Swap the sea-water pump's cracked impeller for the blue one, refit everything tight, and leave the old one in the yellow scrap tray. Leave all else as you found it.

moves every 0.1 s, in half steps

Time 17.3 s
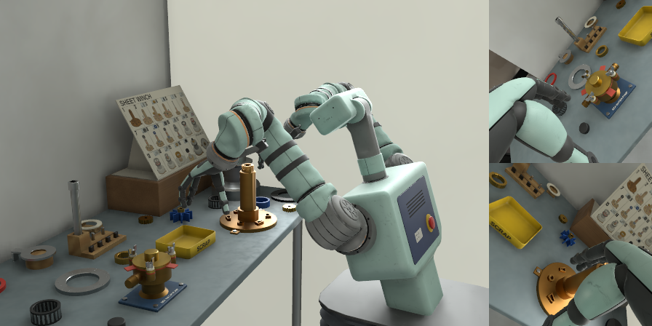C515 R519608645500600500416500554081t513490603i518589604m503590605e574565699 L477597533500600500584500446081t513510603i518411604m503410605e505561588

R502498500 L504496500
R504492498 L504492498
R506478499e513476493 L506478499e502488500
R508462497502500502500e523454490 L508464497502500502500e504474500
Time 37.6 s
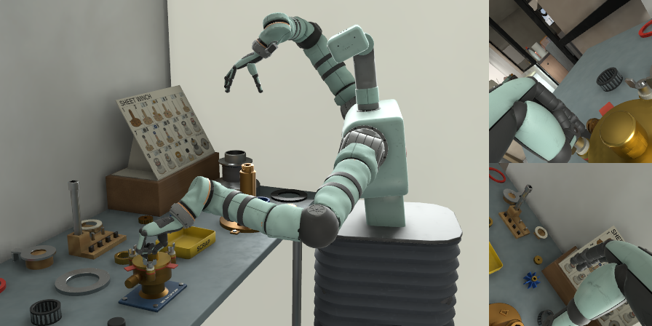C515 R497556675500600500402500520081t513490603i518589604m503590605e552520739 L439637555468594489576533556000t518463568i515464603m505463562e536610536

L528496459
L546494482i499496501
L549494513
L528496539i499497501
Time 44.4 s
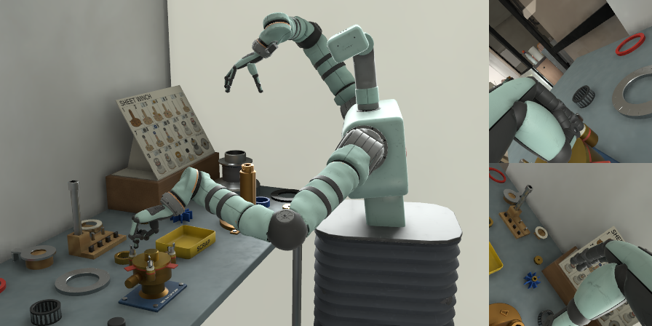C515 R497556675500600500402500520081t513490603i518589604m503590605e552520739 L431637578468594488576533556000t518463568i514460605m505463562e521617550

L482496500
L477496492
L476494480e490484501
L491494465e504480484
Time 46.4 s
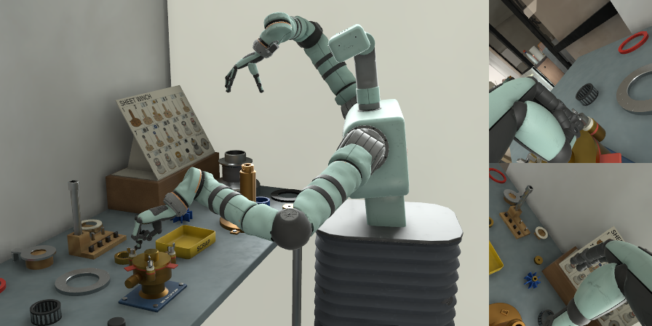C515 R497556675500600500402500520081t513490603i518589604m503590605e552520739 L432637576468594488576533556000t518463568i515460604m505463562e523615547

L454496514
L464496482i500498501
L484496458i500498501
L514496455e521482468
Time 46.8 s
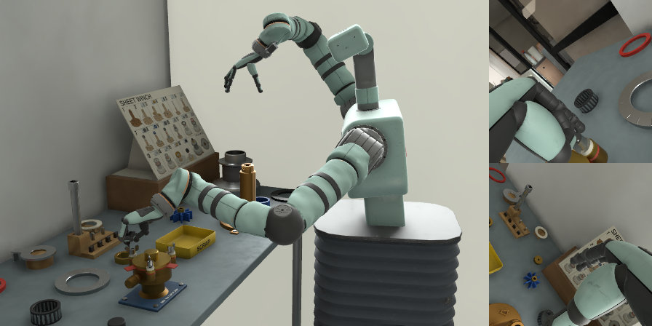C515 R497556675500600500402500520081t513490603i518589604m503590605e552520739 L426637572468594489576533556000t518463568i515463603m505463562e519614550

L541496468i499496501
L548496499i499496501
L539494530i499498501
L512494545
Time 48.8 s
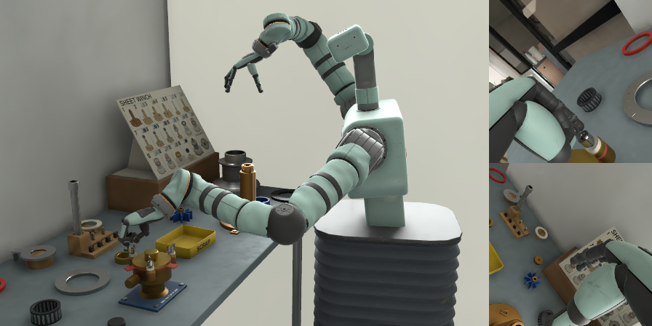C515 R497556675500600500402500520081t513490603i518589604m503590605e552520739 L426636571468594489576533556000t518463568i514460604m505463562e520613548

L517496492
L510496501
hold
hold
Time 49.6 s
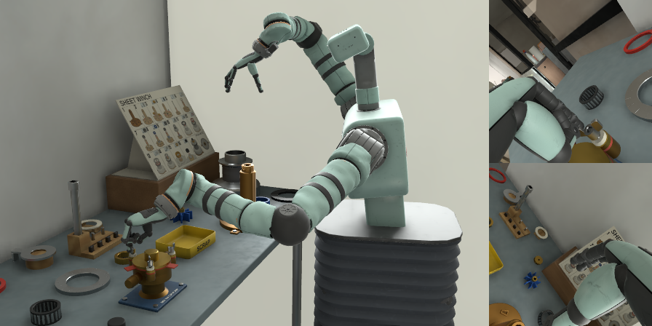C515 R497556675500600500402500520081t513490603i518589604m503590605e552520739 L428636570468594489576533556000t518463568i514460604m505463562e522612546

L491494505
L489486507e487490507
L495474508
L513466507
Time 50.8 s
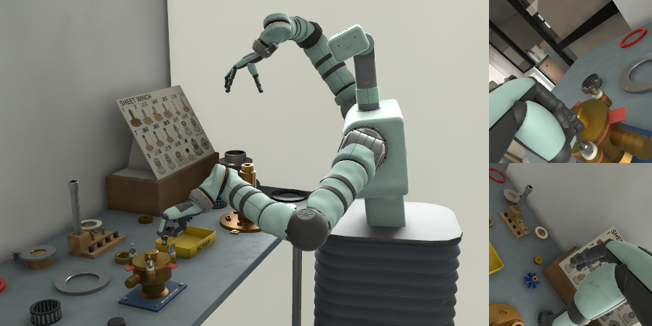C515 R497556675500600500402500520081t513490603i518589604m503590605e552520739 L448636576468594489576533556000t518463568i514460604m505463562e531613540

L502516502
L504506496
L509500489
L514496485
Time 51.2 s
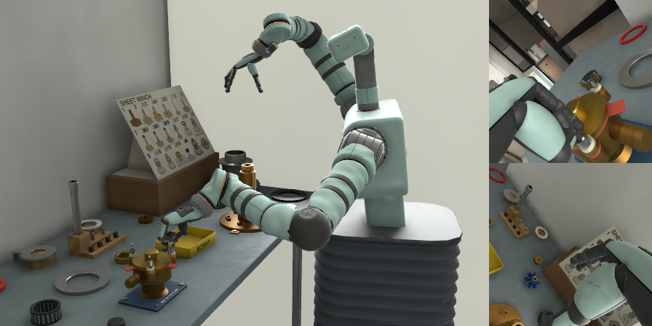C515 R497556675500600500402500520081t513490603i518589604m503590605e552520739 L449638574468594489576533556000t518463568i514460604m505463562e532612539

L515496487
L517496492
L519496494
L518496496
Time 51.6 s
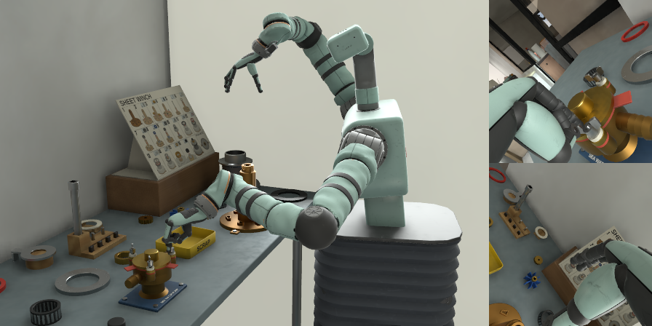C515 R497556675500600500402500520081t513490603i518589604m503590605e552520739 L452638573468594489576533556000t518463568i514459605m505463562e535611536

L516494500i500501500
L508494501
L492494501i500502499
L486494501
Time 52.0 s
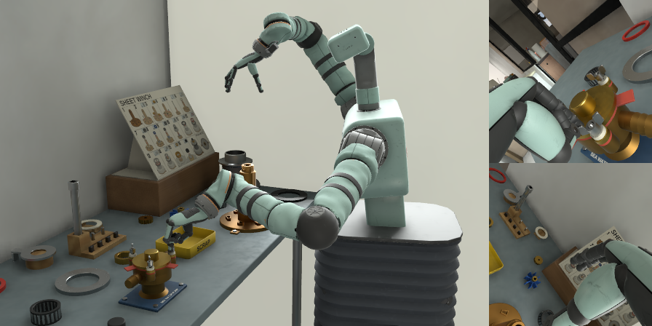C515 R497556675500600500402500520081t513490603i518589604m503590605e552520739 L452637572468594489576533556000t518463568i515461604m505463562e536610536

hold
hold
Li500499501
Li499497501
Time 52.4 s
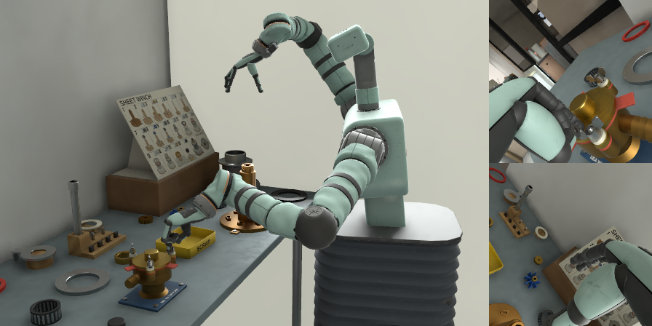C515 R497556675500600500402500520081t513490603i518589604m503590605e552520739 L451637572468594489576533556000t518463568i515462604m505463562e535610536

L508496501i500499500
L516496502i500499500
L525496507
L531496515i500498501
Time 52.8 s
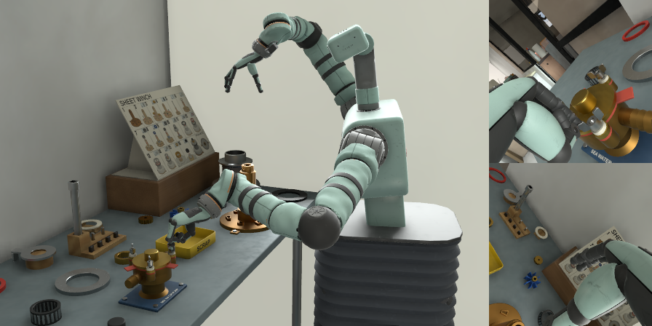C515 R497556675500600500402500520081t513490603i518589604m503590605e552520739 L455637573468594489576533556000t518463568i514458605m505463562e537610535

L523496528i499498501
L506496545
L484496541i500504499
L459496524500502500500i501505499e463506525
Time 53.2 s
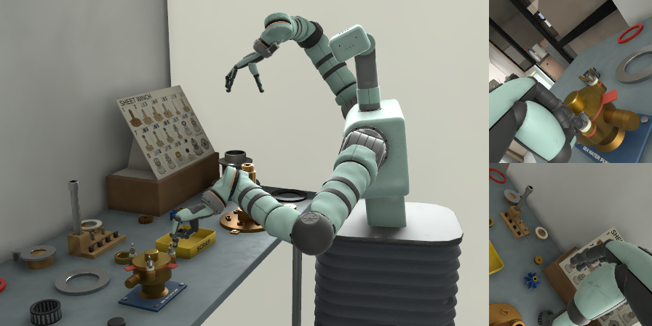C515 R498556674500600500402500520081t513490603i518589604m503590605e552520739 L454637579468594488576533556000t518463568i514457605m505463562e533615539

L454496498i501506498
L471496467
L502494456i500499500
L534494461
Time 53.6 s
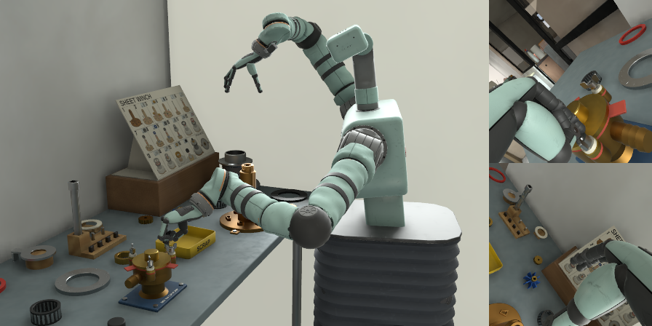C515 R497556675500600500402500520081t513490603i518589604m503590605e552520739 L450637574468594488576533555000t518463568i515464603m505463562e533611538

L548496485i499497502
L546496519i500499501
L524496541i500501500
L491496547i500501500
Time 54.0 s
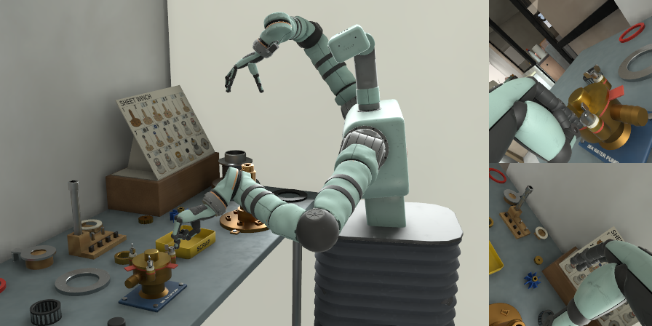C515 R497556675500600500402500520081t513490603i518589604m503590605e552520739 L456637577468594488576533556000t518463568i514457605m505463562e536612536

L467496533i500503499e461516530
L455496506i500503499e472498517
L466496477e494484497
L492496455i500499500
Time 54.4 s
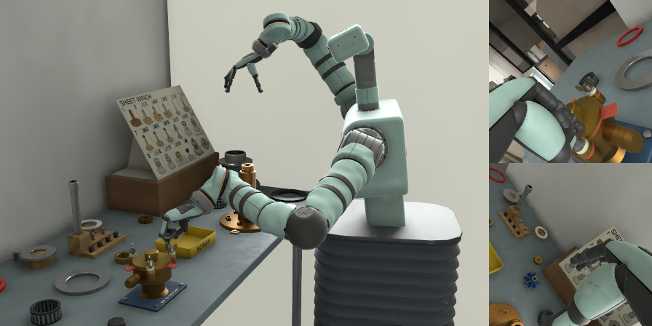C515 R497556675500600500402500520081t513490603i518589604m503590605e552520739 L449637577468594488576533555000t518463568i515464603m505463562e531612540

L520496458i499496501
L544496478
L548496505i499495502
L535496534i499497501
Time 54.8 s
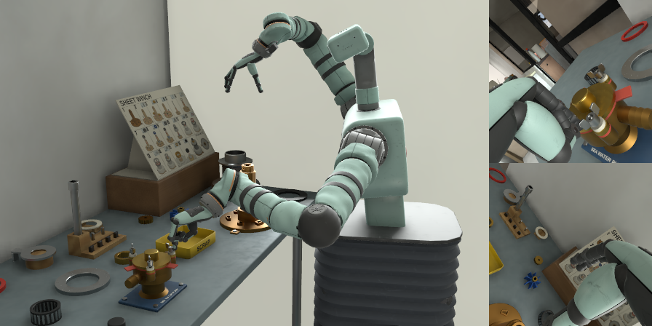C515 R497556675500600500402500520081t513490603i518589604m503590605e552520739 L456637574468594488576533556000t518463568i514458605m505463562e537609535

L507494547
L476496542i500502499
L458496518
L457496486i500501500e483488504
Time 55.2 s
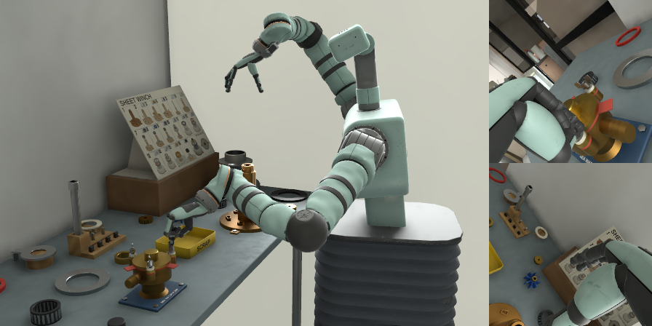C515 R497556675500600500402500520081t513490603i518589604m503590605e552520739 L450637579468594488576533556000t518463568i515463603m505463562e531614540

L479496464i500499500e508472483
L511496453i500498501
L536496465i499496502
L551496493
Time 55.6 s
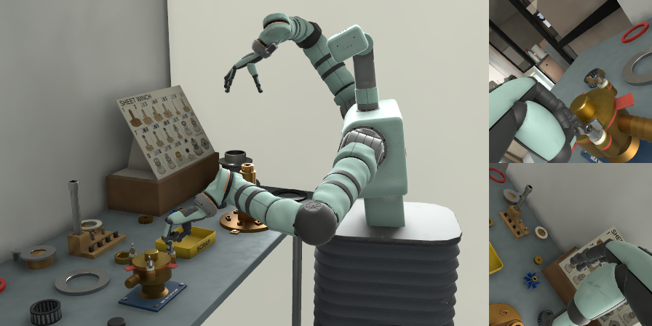C515 R497556675500600500402500520081t513490603i518589604m503590605e552520739 L453636572468594488576533556000t518463568i514459605m505463562e535608535

L542494522i499498501
L518496546
L487496547
L461496528i500501500
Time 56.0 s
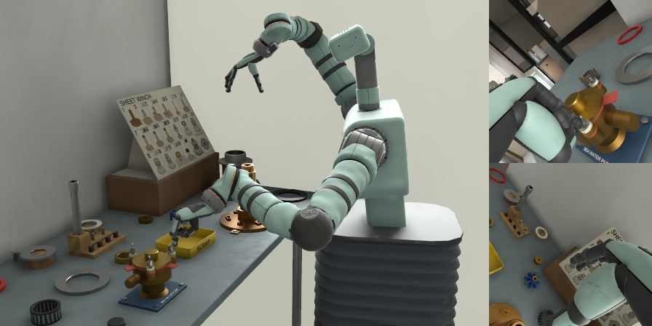C515 R497556675500600500402500520081t513490603i518589604m503590605e552520739 L454636579468594488576533556000t518463568i514457605m505463562e533612538

L456496500i500503499
L469496471i500501500
L496496455
L526496458e535466467
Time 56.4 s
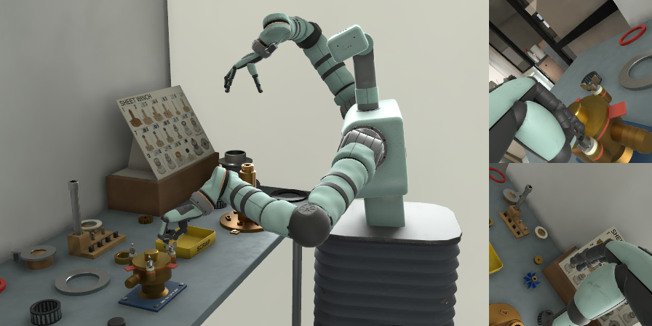C515 R497556675500600500402500520081t513490603i518589604m503590605e552520739 L450636574468594488576533556000t518463568i515463604m505463562e532610538

L544496480i499496501
L545494512
L529496533
L504498539i500501500
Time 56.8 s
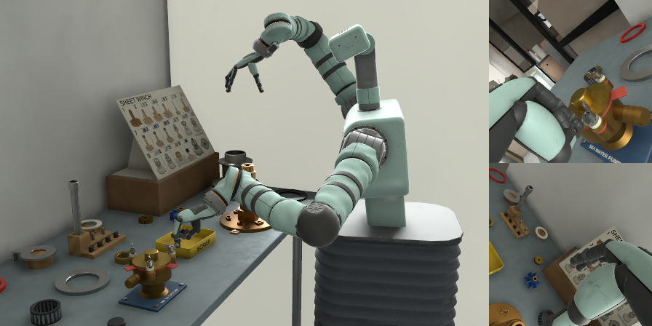C515 R497556675500600500402500520081t513490603i518589604m503590605e552520739 L457636576468594488576533555000t518463568i514459604m505463562e536609535

L489496531i500502500
L486496517i500501500
L493496507
L500496502i500499500
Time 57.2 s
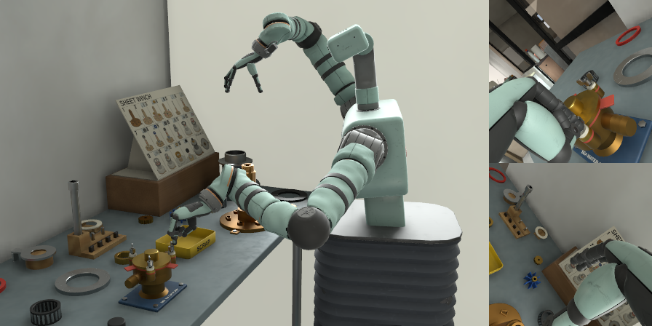C515 R497556675500600500402500520081t513490603i518589604m503590605e552520739 L454636580468594488576533556000t518463568i514460604m505463562e532612539

hold
hold
hold
L508494499i500499501
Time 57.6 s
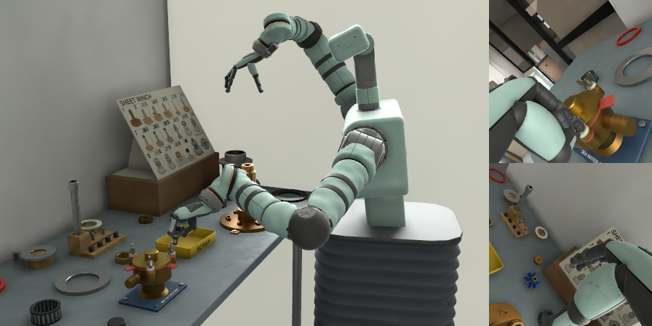C515 R497556675500600500402500520081t513490603i518589604m503590605e552520739 L454636580468594488576533555000t518463568i515462604m505463562e532612539

L514490497
L513480495
L509470495500502498500i499498501
L505466492501510490500
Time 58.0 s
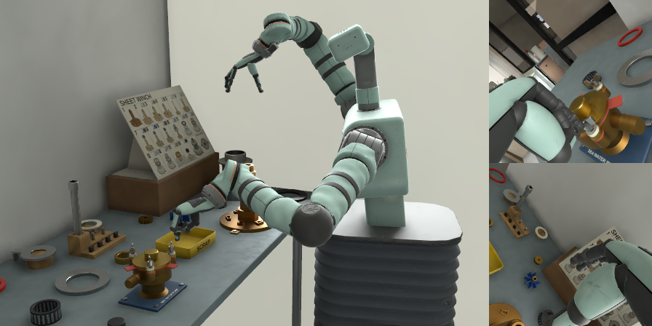C515 R497556675500600500402500520081t513490603i518589604m503590605e552520739 L456632578469595489578532554000t518463568i514460605m505463562e533609537

L501468486504518482500
L501478474504524478500
L502488464504524476500
L500492460504524478500
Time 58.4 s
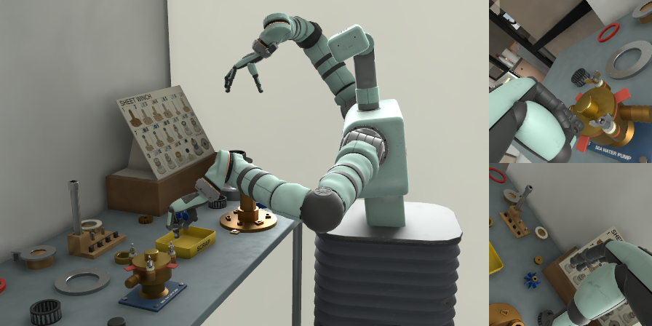C515 R497556675500600500402500520081t513490603i518589604m503590605e552520739 L456629572484599496590516540000t518463568i515460604m505463562e538599532

L500492458504524478500
L500494458504524478500
L500494462502522480500
L500494478501514488500
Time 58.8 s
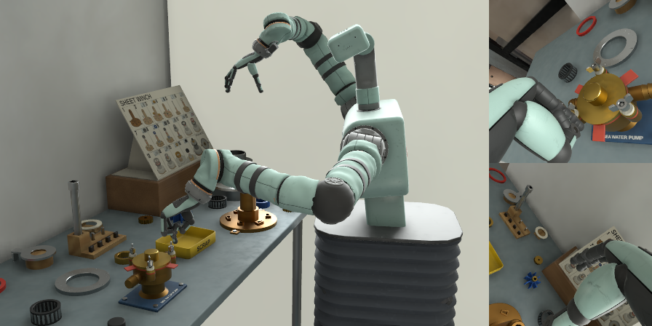C515 R497556675500600500402500520081t513490603i518589604m503590605e552520739 L456628563499600500597501525000t518463568i515460604m505463562e542593529

L503494494
L504496500
hold
hold
Lt500499507i499492502m500500504
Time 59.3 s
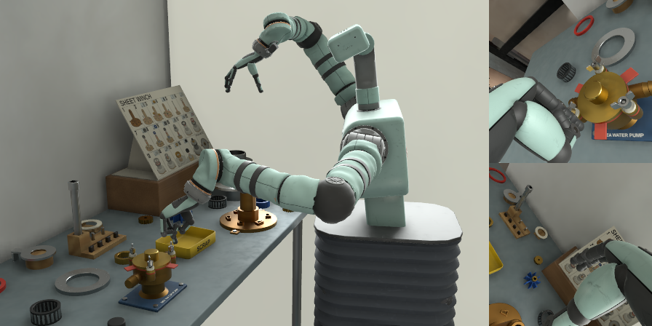C515 R497556675500600500402500520081t513490603i518589604m503590605e552520739 L456628563500600500597500524000t518463568i514460605m505463562e542593529

Lt498506523i499476504m500496519
Lt496526535i500462502m499477537
Lt496541528i503464499m498457536
Lt497540513i504472496m498458522
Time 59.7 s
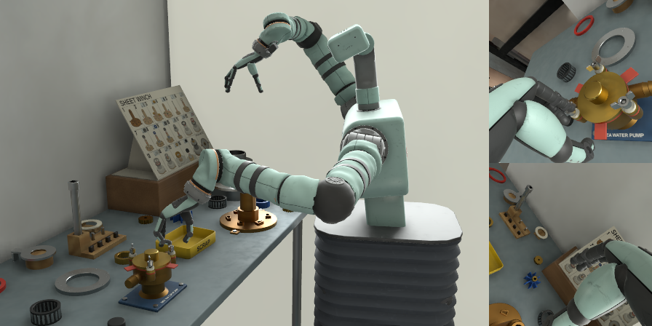C515 R497556675500600500402500520081t513490603i518589604m503590605e552520739 L456628563500600500597500524051t514492604i515424608m503434603e542593529

Lm501472507
Lm501484500
Lt500505499
hold
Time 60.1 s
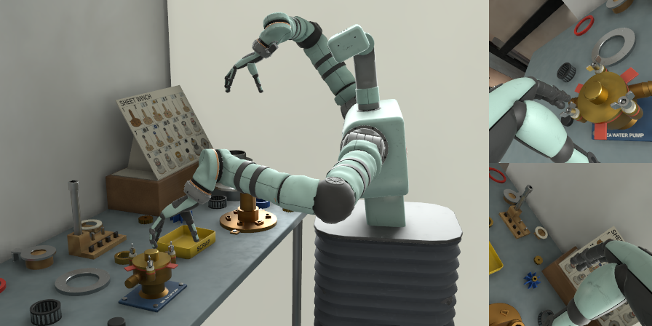C515 R497556675500600500402500520081t513490603i518589604m503590605e552520739 L456628563500600500597500524081t513510603i517411604m504411605e542593529

Lm500498500
L502496504t500493501i500503501m500504500
L499496512500502500500t500489501i500509501m500510500
L498496518500504500500t500487501i500512501m500513500
L496496520500506500500t500488500i501511500m500513500
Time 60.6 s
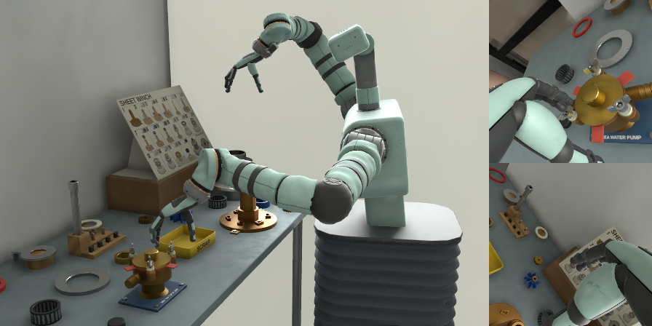C515 R497556675500600500402500520081t513490603i518589604m503590605e552520739 L456628565500600500597500523067t513500605i517421606m504420605e541593530

L496498522500506500500t500488500i501510499m500512500
L496498522500504500500t500488500i500510500m500512500
L496496520500504500500t500487500i500512500m500512500
L496496520500504500500t500497500i500506500m500505500
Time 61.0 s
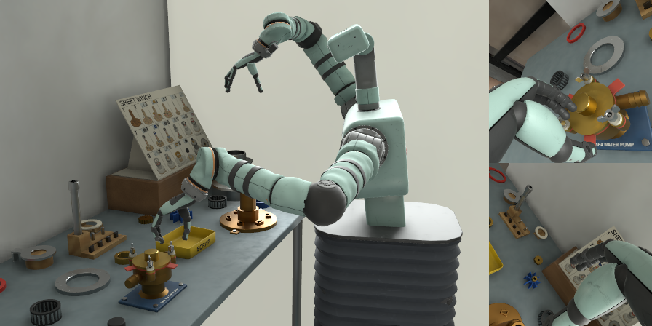C515 R497556675500600500402500520081t513490603i518589604m503590605e552520739 L454628569500600500598500519039t513486605i518434606m504435605e538595531

L496498520500506500500t501486497i500509498m500504499
L498502518t500499500i500503500m500502500
L499504514500504502500t500499500i500502500
L499506512500506500500t501483495i499512497m500507498
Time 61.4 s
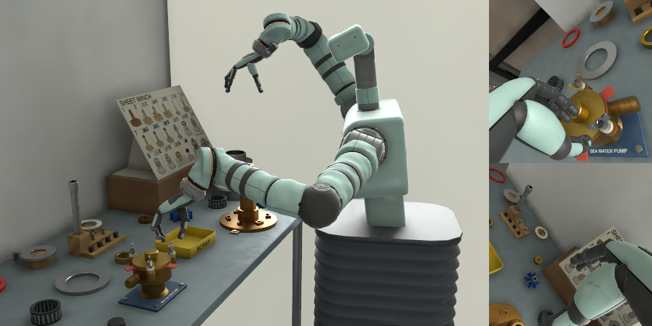C515 R497556675500600500402500520081t513490603i518589604m503590605e552520739 L453630573500600500599500515028t513480604i518440605m504439605e536597533

L499508512500506500500t499500500i500502500m500502500
L499506512500504500500t501489497i500507499m500504499
L499506512500504500500t499509502i501495502m500499501
L499506512500506500500i500496501m500499501
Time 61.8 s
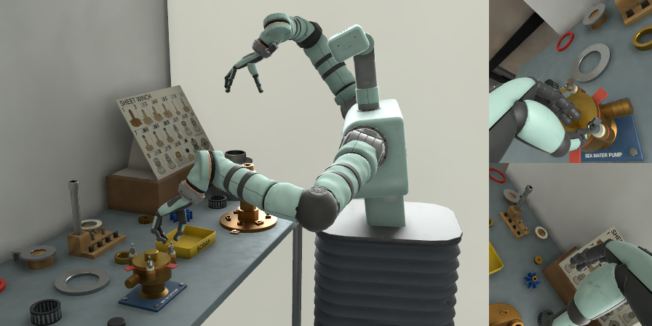C515 R497556675500600500402500520081t513490603i518589604m503590605e552520739 L452632575500600500599500512015t513472603i518446604m504443604e534599534

L501508512t499508502
L501514508500502502500
L502518504
L502514500
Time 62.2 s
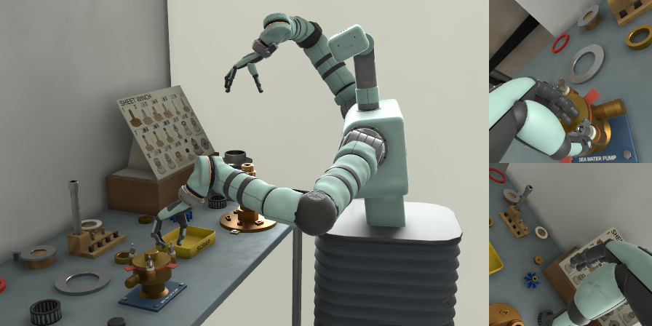C515 R497556675500600500402500520081t513490603i518589604m503590605e552520739 L452636577500600500600500509026t512480604i518442605m504442605e534602534

L502508500
hold
hold
Lt500498500
Lt500494500i500505500m500505500
